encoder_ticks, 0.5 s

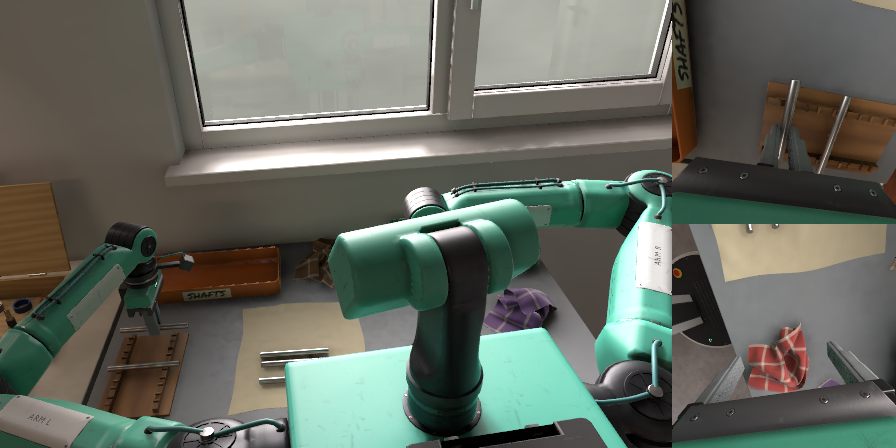R joints 105 35 -92 120 104 -89 -2, 457 -98 134, -1 0 -100, 100 -7 -1, 110. L joints 76 62 -70 95 84 -99 -64, 597 428 59, 0 0 -100, -100 8 0, 11. Torso joints 478. Base. Camera -327 146 829, 85 -10 -52, -14 -99 -4
3240,2451,997,3411,3228,1030,2024,110,2917,2758,1255,3123,3005,927,1321,11,478,0,0,2048

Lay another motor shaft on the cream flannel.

3242,2451,999,3409,3231,1028,2023,110,2941,2728,1238,3281,3039,907,1512,1,475,0,0,2048
